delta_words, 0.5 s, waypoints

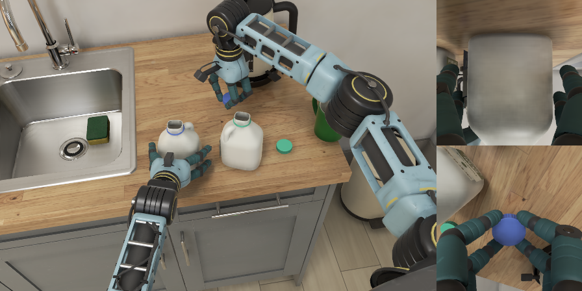R 4 674 685, 1 100 0, -60 1 80, 14, tips 20 -15 130, 19 16 130, -19 14 130, -19 -14 130. L -120 726 552, 9 47 88, -100 0 10, 112, tips 19 66 131, 19 -66 131, -19 -66 131, -19 66 131. Camera 782, -3 78 62, 100 4 0

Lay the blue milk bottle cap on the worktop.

R right 48 down 93 away 10 cw 6 close 14t497517493i505472484m505475487r505527485 L right 1 up 43 near 79 cw 1 close 1t500500501i500500500m500499500r500500500
